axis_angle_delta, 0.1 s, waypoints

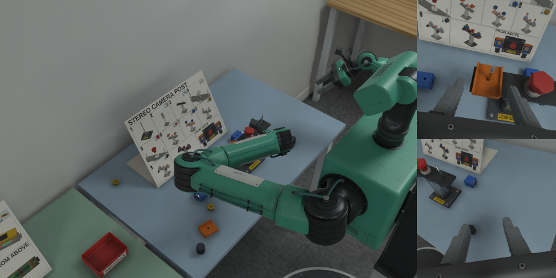R 472 -445 257, 59 45 -67, 61 -79 0, 48. L 536 -33 193, 76 0 -65, 2 -100 1, 63. Base. Camera -154 943 1444, 46 -53 -71, -75 -66 0

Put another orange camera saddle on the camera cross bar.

right position: 0.1 0.0 0.0
left position: -2.2 4.7 0.3; rotation: -0.59 0.55 0.59 14.0; gripper: 6.7
base: 0.0 0.0 0.0
